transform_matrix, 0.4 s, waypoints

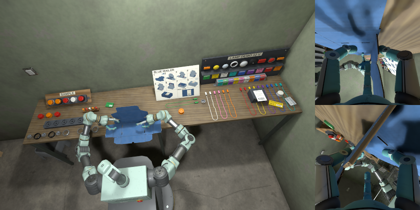R 537 -69 904, 6 89 -44, -99 0 -14, 83, tips 0 -50 147, 40 25 147, -44 26 147. L 558 147 905, -2 -74 -67, 88 30 -36, 57, tips 0 37 147, 32 -18 146, -32 -18 147. Base. Camera -188 -295 2238, 55 4 -83, -9 -99 -10
right matrix: 0.122 -0.990 0.064 0.537 -0.447 0.003 0.894 -0.069 -0.886 -0.138 -0.443 0.904; gripper: 0.083; thumb: 0.000 -0.050 0.147; index: 0.040 0.025 0.147; middle: -0.044 0.026 0.147
left matrix: -0.466 0.885 -0.018 0.558 0.598 0.300 -0.743 0.147 -0.652 -0.357 -0.669 0.905; gripper: 0.057; thumb: 0.000 0.037 0.147; index: 0.032 -0.018 0.146; middle: -0.032 -0.018 0.147
base: 0.000 0.000 0.000

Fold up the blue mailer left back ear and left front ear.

right matrix: 0.138 -0.988 0.071 0.538 -0.442 0.003 0.897 -0.068 -0.886 -0.155 -0.437 0.889; gripper: 0.109; thumb: 0.000 -0.049 0.147; index: 0.081 0.032 0.138
left matrix: -0.418 0.908 0.034 0.514 0.592 0.301 -0.747 0.124 -0.688 -0.293 -0.664 0.903; gripper: 0.062; thumb: 0.000 0.039 0.147; index: 0.034 -0.019 0.146; middle: -0.033 -0.019 0.146
